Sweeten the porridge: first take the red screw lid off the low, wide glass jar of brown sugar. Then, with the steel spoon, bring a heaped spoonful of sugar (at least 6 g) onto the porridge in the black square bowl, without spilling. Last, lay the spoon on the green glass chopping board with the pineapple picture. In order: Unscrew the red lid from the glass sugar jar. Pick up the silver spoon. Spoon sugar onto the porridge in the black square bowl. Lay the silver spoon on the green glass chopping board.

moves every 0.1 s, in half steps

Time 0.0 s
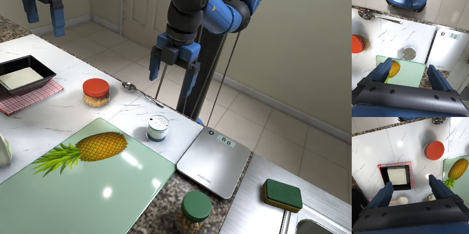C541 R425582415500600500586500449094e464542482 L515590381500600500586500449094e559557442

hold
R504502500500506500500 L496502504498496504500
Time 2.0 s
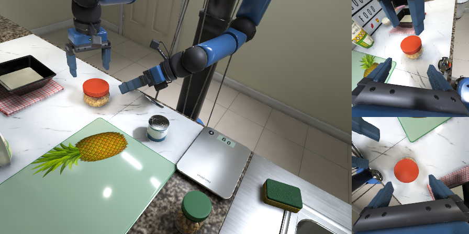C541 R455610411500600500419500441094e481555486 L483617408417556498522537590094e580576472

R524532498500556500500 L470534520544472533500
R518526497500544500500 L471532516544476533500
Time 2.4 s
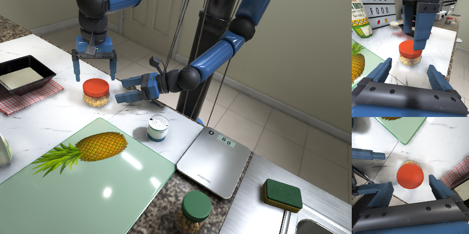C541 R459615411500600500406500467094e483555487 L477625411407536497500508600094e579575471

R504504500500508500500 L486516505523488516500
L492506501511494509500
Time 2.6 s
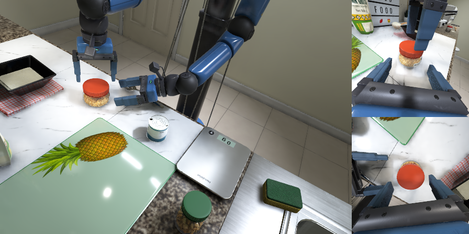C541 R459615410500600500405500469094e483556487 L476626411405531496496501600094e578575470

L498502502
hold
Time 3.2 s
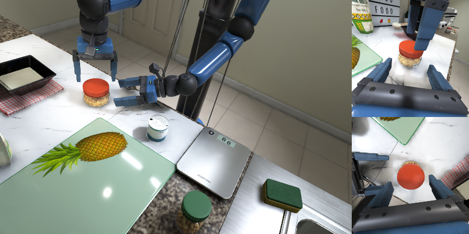C541 R459615411500600500405500469094e483556487 L475626411405530496496500600094e578575470

R500504500 L492504499
R500508498 L482508497
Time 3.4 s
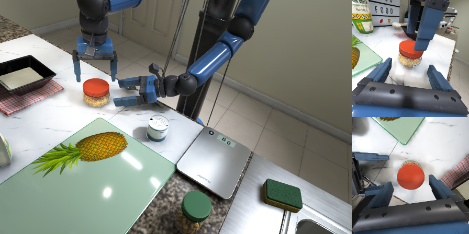C541 R459616411500600500405500469094e483556487 L475627411405530496496500600094e577575469

R500514496 L468514496
R500518496 L456518493
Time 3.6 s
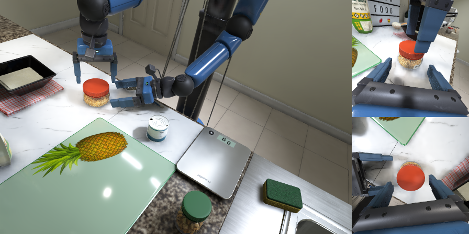C541 R459617410500600500405500469094e483555486 L472628411405530496495500600094e574573467

R498522498 L452516495
R498522498 L454508497
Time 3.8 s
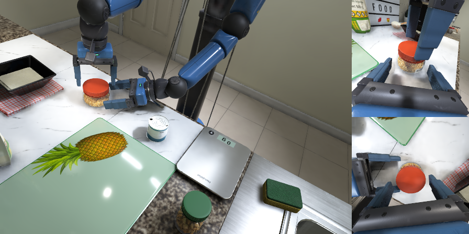C541 R459620410500600500405500469094e483555486 L466630410405530496496500600094e569570462

R500518500 L458504499
R502512500 L462504499500500500500
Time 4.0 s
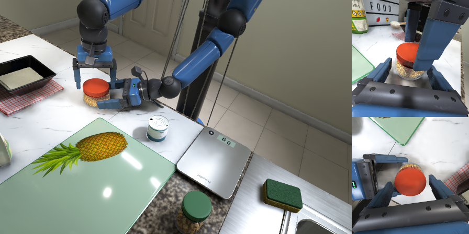C541 R459622410500600500405500469094e483554485 L461631410405530496496500600094e564568459

R500508500 L472502500
R500506500 L482500499
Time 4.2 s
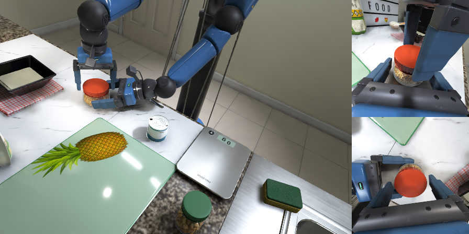C541 R459623410500600500405500469094e483554485 L458631410405530496496500600094e560565456

L490500499
hold
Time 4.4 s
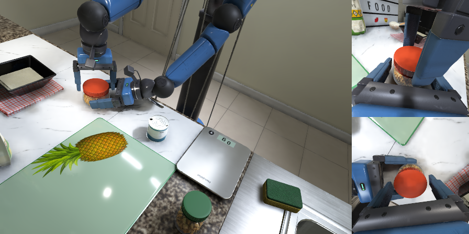C541 R459624410500600500405500469094e483554485 L457631409405530496496500600094e558564455

hold
R500500500500500500473 L502500500500500500480
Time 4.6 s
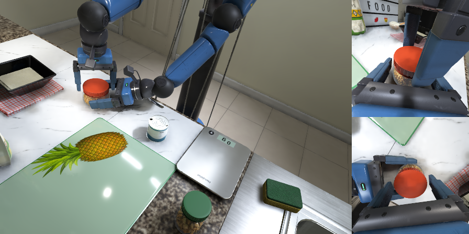C541 R459624410500600500405500469094e483554485 L457631410405530496496500600094e558564455

hold
hold
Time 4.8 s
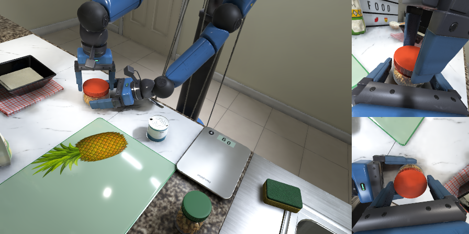C541 R459624410500600500405500469082e483554485 L457631409405530496496500600094e558563455

hold
hold
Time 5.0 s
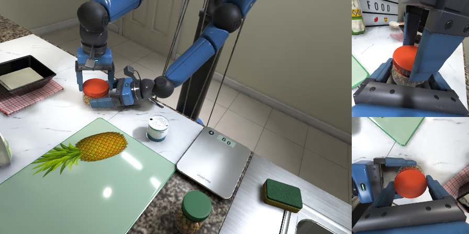C541 R459624409500600500405500469081e483554485 L457631410405530496496500600087e558564455

hold
R500500504500498500500
R500500502500484500500
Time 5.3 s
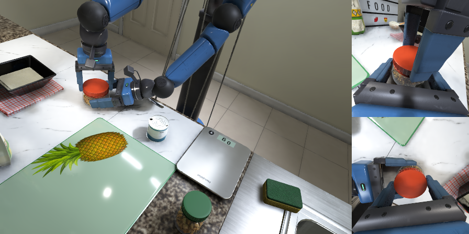C541 R459624409500600500405500469081e483554485 L457631410405530496496500600087e558564455

R500500502500464500500
R502498504500430500500
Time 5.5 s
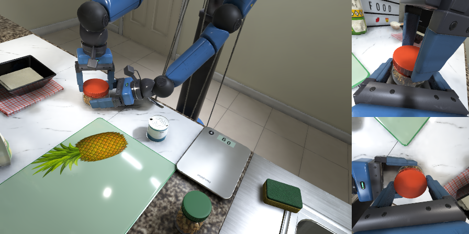C541 R459624409500600499409500459081e483554485 L457631409405530494494500600087e558564456

R500498504502402500500
R500498504502390500500
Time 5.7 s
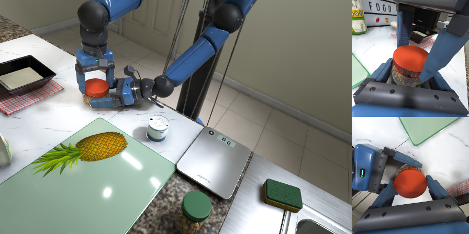C541 R459623409500600499421499438081e483554485 L457631410405530494494501600087e558564456

R500498502502390500500
R500498502500392500500
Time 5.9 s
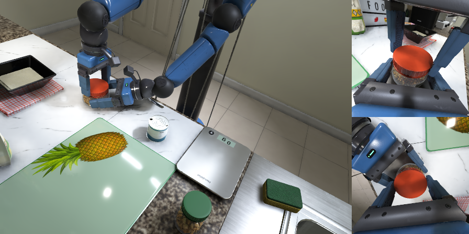C541 R459623409500600500462500407081e483554485 L457631410405530496496500600087e558563455

R500498502500392500500
R500498502500394500500
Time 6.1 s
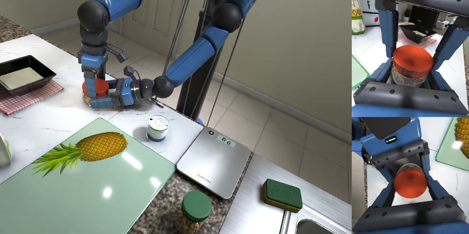C541 R459623410500600500502500400081e483554486 L457631410405530496496500600087e558563455

R500498500500394500500
R500498500502394500500
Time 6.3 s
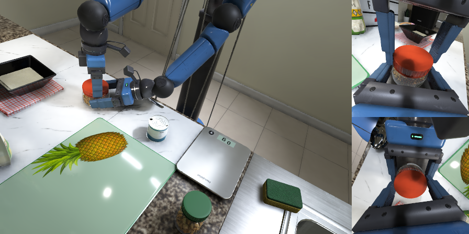C541 R459623410500600500532499405081e483555486 L457631410405530496496500600087e558563455

R500498500500394500500
R500498500500394500500 L500498502
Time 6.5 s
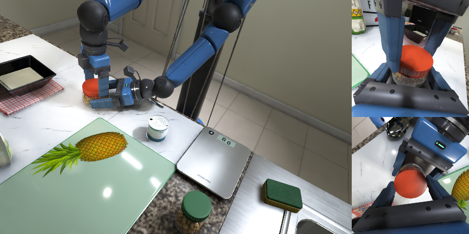C541 R459623410500600500566500425081e483554486 L457631409405530496495499600087e558563455

R500498500500394500500
R500498498500392500500
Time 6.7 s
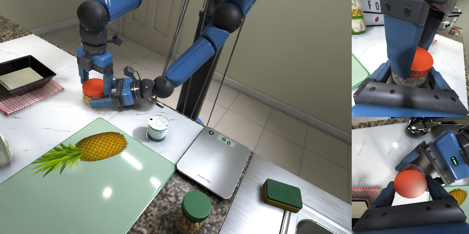C541 R459623410500600500594500466081e483554486 L457631409405530495495499600087e558564455

R500498498500392500500
R502498498500394500500
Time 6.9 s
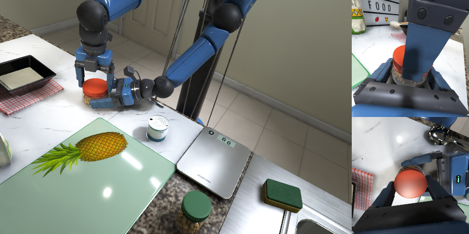C541 R459623410500600500600500506081e482554485 L457631409405530495495499600087e558564455

R502498498500394500500
R502498498500394500500
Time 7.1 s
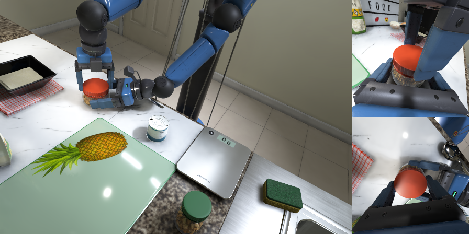C541 R458623410500600500590500544081e482554485 L457631409405530495495499600087e558564455

R504498498500394500500
R504498500500392500500
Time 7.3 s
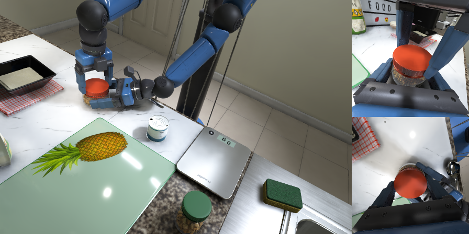C541 R458623410500600500573500569081e482554485 L457631409405530495495499600087e558564455

R504498500500392500500
R504498500500394498500
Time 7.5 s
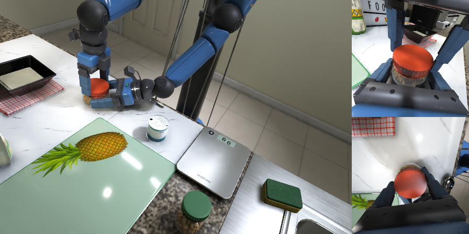C541 R458623410499600500530500595081e483554485 L457631409405530496495500600087e558564456

R504498500500394498500
R504498500500392500500
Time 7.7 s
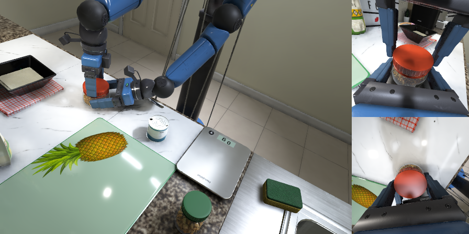C541 R458623410500600500501500600081e483554485 L457631409405530496495500600087e558564456

R504498500500400500500
R504492502500438498500
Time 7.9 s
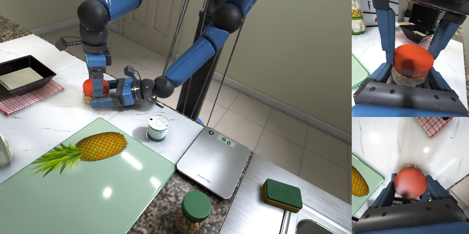C541 R459623409499600500461500592081e483554485 L457631410405530496495500600087e558564456

R504486502500478498500
R502490502
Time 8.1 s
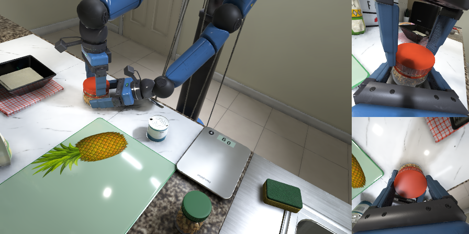C541 R459621410500600500445500584081e483555486 L457631410405530496496500600087e558564455

hold
hold
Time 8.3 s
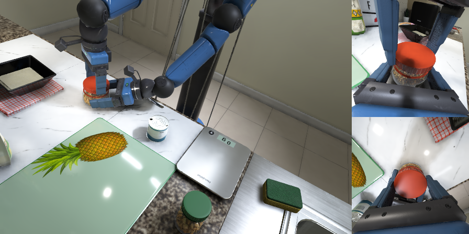C541 R459621410500600500445500584081e483555486 L457631410405530496496500600087e558564455

R500490504 L500500500500500500510
R497482510
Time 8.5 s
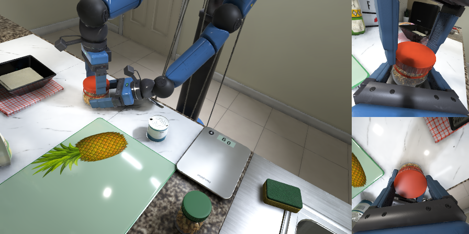C541 R459620410500600500445500584081e483555486 L457631410405530496496500600087e558564455

R486478527500504500500
R472480548502512500500 L500498500
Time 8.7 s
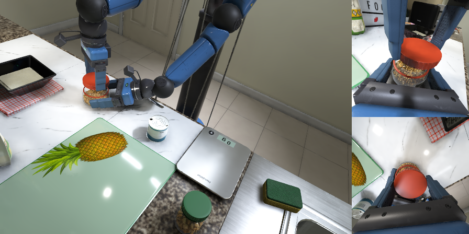C541 R457618412500600500446500584081e483557489 L457631410405530496496500600089e558564455

R461490567502528500500 L504496500
R454502581500544500500 L510492501
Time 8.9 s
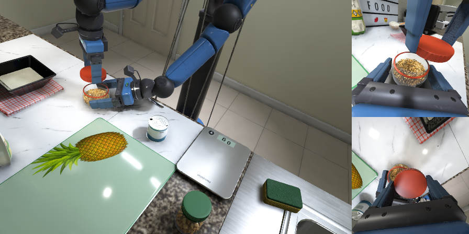C541 R453616419500600500455500589081e482561494 L457631409405530496496500600094e559564456

R456522581500554500500 L522488502
R460538575500560500500 L534482502
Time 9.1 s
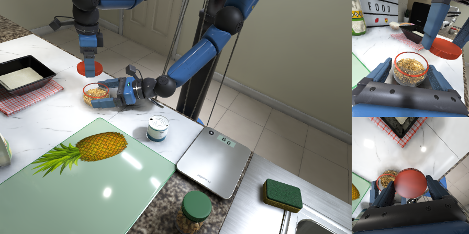C541 R448618428500600500474500596081e481565501 L459630410405530496496500600094e562567458

R468556558502558500500 L550480504
R479568539502548500500 L560474500
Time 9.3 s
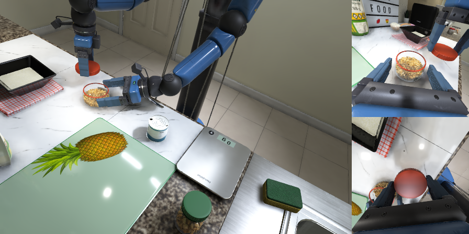C541 R444624435501600500496500600081e481568506 L464627410405530496496500600094e568571463

R489562519500532502500 L562462496500494500500
R495546508500516502500 L561448490500490500500
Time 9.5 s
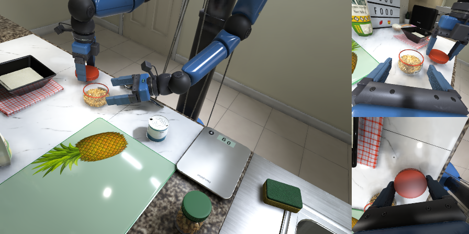C541 R443630438500600500507500600081e481568508 L470625410405531495495500600094e575574468

R500528502500506500500 L561432482500488500500
R500514500500502500513 L560424474500484500500
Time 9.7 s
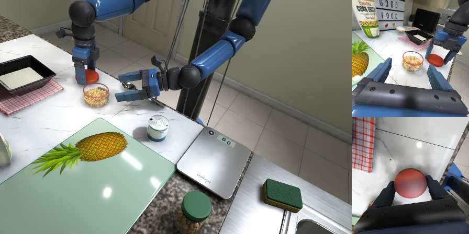C541 R443635438500600500512500599081e481568508 L476619408405531491491500600094e581576474

L563426464500482500500
L567432457500482500500
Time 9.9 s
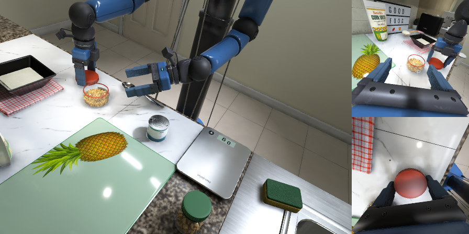C541 R443636438500600500512500599081e481568507 L483610405406531485484500599094e586577478

L574440451500482500500
L576446449500482502500
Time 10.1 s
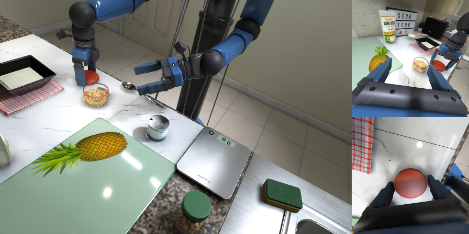C541 R443636438500600500512500599094e481568507 L493602399408532477476500597094e589578481

L578452445500482502500
L580456444500482500500
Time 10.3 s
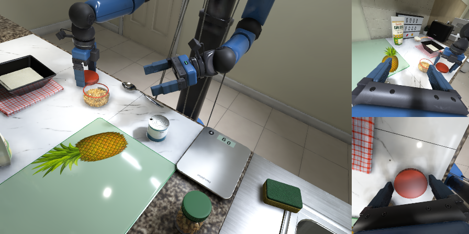C541 R443636438500600500512500599094e481568507 L500598394409531472471500596094e590578482

R500492500 L580458444500482500500
R500484500 L580460442500482500500
